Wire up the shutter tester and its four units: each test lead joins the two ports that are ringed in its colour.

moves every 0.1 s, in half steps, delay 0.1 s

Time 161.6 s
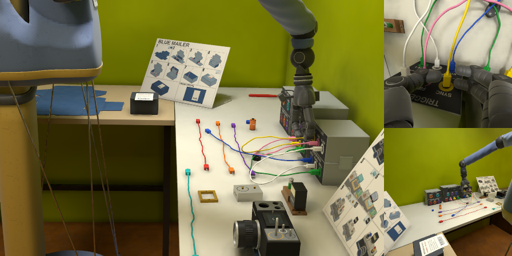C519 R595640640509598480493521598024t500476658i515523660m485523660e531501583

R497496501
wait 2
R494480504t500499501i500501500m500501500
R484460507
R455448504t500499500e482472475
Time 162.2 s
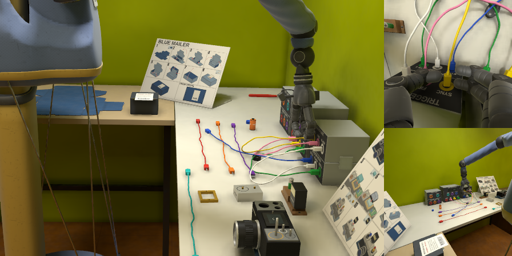C519 R595638640509597480493521598024t500476658i515523660m485523660e531500582

R423448504502496501500e473470461
R399460522502482501500e473482459
R389474546502468501500e481490471
R405494570504456501500e496498494
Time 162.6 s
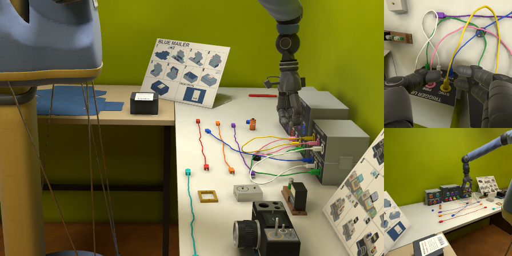C519 R584629641510598481490520597026t500475659i515524660m485524660e525494575

R426506587506446502500e506500511
R435510592505444504500e513504520
R437510591507444505500e514510519
R438510589507444503500e515512521
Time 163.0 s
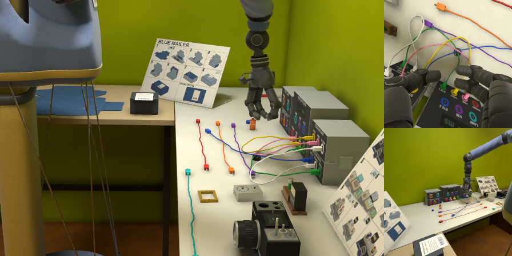C519 R563629659515598489452517586026t500475658i515524660m485524660e526493577

R438508589507444503500e518510531
R438510589507444505500e520514536
R437510591507444505500e521514539
R438510589504444506500
